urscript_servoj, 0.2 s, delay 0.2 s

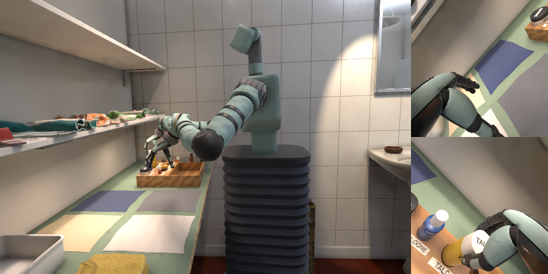R joints 46 27 -26 75 50 -82 49, 617 -192 153, 0 0 -100, 100 7 0, 36, tips 13 13 104, 18 62 105, 3 62 105. L joints 25 57 -36 133 61 -106 99, 398 232 183, 0 0 -100, -100 -10 0, 81, tips 13 10 103, 18 -89 104, 3 -90 105. Torso joints 342. Base. Camera 14 1196 438, 19 -97 -14, -98 -19 -4
servoj([0.7968, 0.4721, -0.4592, 1.3010, 0.8781, -1.4282, 0.8629]) # right
rq_move(141) # right
set_thumb([0.013, 0.013, 0.104]) # right
set_index([0.018, 0.062, 0.105]) # right
set_middle([0.003, 0.062, 0.105]) # right
servoj([0.4391, 1.0005, -0.6219, 2.3211, 1.0677, -1.8508, 1.7342]) # left
rq_move(0) # left
set_thumb([0.013, 0.010, 0.103]) # left
set_index([0.018, -0.089, 0.104]) # left
set_middle([0.003, -0.090, 0.105]) # left
set_torso([0.342])
set_base([0.000, 0.000, 0.0000])

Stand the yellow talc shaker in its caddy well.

servoj([0.7885, 0.4661, -0.4667, 1.2816, 0.8605, -1.3947, 0.8496]) # right
rq_move(188) # right
set_thumb([0.014, 0.031, 0.101]) # right
set_index([0.017, 0.051, 0.103]) # right
set_middle([0.004, 0.054, 0.103]) # right
